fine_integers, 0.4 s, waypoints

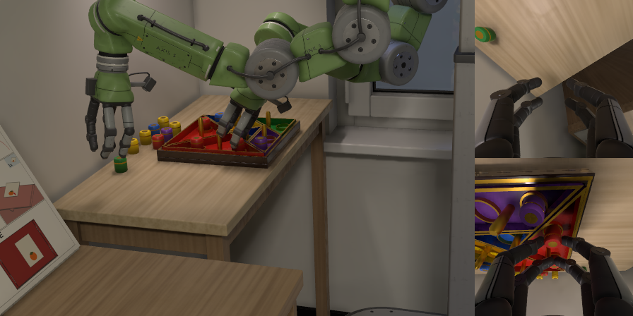R 412 52 794, 46 1 -89, -1 100 0, 22, tips 18 -20 146, 18 18 146, -18 7 143, -18 -7 143. L 557 320 853, 11 13 -98, -78 62 0, 38, tips 18 27 147, 18 -27 146, -18 -27 146, -18 27 146. Base. Camera -202 1566 1340, 35 -87 -34, -94 -35 -6
41152,5193,79365,-80,26589,61,2215,1805,-2021,14627,1842,1794,14600,-1842,686,14258,-1842,-687,14254,55744,31981,85343,-12931,26845,1086,3802,1816,2705,14692,1842,-2697,14631,-1842,-2654,14618,-1842,2695,14638,0,0,0

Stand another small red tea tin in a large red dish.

41152,5193,79365,-82,26589,64,2534,1805,-2121,14627,1842,2035,14629,-1842,914,14291,-1842,-915,14288,55708,31977,85334,-13063,26844,1146,3850,1825,2697,14663,1842,-2789,14667,-1842,-2687,14625,-1842,2705,14669,-4,26,0
